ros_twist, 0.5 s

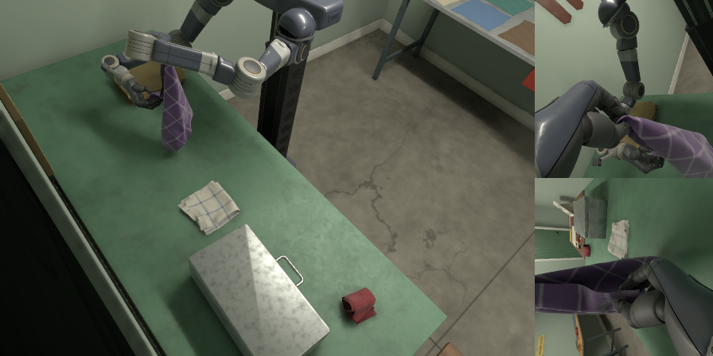R 474 -77 1000, -65 74 17, 51 60 -62, 0, tips 16 47 121, 22 56 125, 4 57 125, -12 53 122, -27 54 109. L 475 25 1236, -14 -27 -95, 72 63 -29, 0, tips 12 -48 121, 20 -55 125, 4 -56 125, -13 -50 122, -27 -53 109. Base. Camera 946 981 2041, -44 -40 -80, -76 64 10

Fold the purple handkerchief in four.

right_twist: {linear: {x: 0.033, y: -0.086, z: 0.062}, angular: {x: -0.26, y: -0.37, z: -0.16}}
right_gripper: {position: 0.000}
right_thumb: {thumb_x: 0.000, thumb_y: 0.000, thumb_z: 0.000}
right_index: {index_x: 0.000, index_y: 0.000, index_z: 0.000}
right_middle: {middle_x: 0.000, middle_y: 0.000, middle_z: 0.000}
right_ring: {ring_x: 0.000, ring_y: 0.000, ring_z: 0.000}
right_little: {little_x: 0.000, little_y: 0.000, little_z: 0.000}
left_twist: {linear: {x: 0.034, y: 0.021, z: -0.005}, angular: {x: -0.27, y: 0.08, z: 0.19}}
left_gripper: {position: 0.000}
left_thumb: {thumb_x: 0.000, thumb_y: 0.000, thumb_z: 0.000}
left_index: {index_x: 0.000, index_y: 0.000, index_z: 0.000}
left_middle: {middle_x: 0.000, middle_y: 0.000, middle_z: 0.000}
left_ring: {ring_x: 0.000, ring_y: 0.000, ring_z: 0.000}
left_little: {little_x: 0.000, little_y: 0.000, little_z: 0.000}
cmd_vel: {linear: {x: 0.000, y: 0.000}, angular: {z: 0.000}}
